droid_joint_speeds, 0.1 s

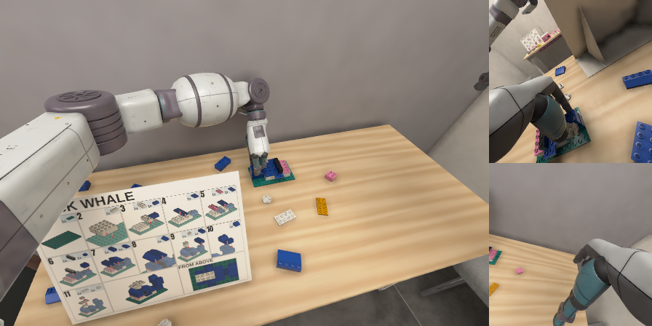R joints 90 69 -29 118 -109 95 -144, 655 -397 404, 0 0 -100, 100 0 0, 85, tips 21 -14 152, 22 129 153, 9 55 93. L joints 107 27 -90 72 117 -94 -109, 722 71 55, -1 -1 -100, 90 44 -2, 12, tips 21 -36 153, 23 -82 155, 9 -55 79. Torso joints 403. Base. Head 11 46. Camera 226 15 595, 68 13 -72, 19 -98 0

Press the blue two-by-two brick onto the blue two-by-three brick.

[0.00, 0.00, 0.00, 0.00, 0.00, 0.00, 0.00, 0.28, 0.000, 0.000, 0.000, 0.000, 0.000, 0.000, 0.000, 0.000, 0.000, -0.02, -0.01, 0.00, -0.03, -0.01, 0.01, -0.02, 1.00, 0.000, 0.000, 0.000, 0.000, 0.000, 0.000, 0.000, 0.000, 0.000, 0.000, 0.000, 0.000, 0.00, 0.00, 0.00]
